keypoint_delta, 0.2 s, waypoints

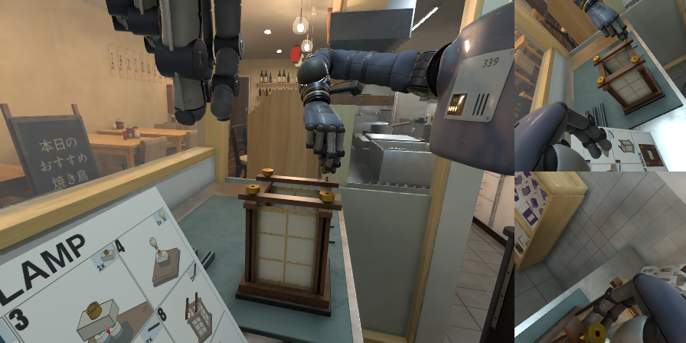R 152 124 559, -1 100 -3, 10 -2 -99, 17, tips 14 29 125, 24 61 125, 6 62 126, -10 43 56, -22 42 51. L -31 -4 153, 0 100 0, -5 0 -100, 20, tips 15 -29 124, 24 -65 125, 6 -64 125, -10 -40 66, -21 -39 60. Base. Camera 380, 1 24 97, 100 -2 0

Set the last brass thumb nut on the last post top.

R502502499499500486496501516t502521493i499491497m499488495r500500500l500500500 L500500500500500495500500504t500500500i500500500m500500500r500500499l501500499 B500500500
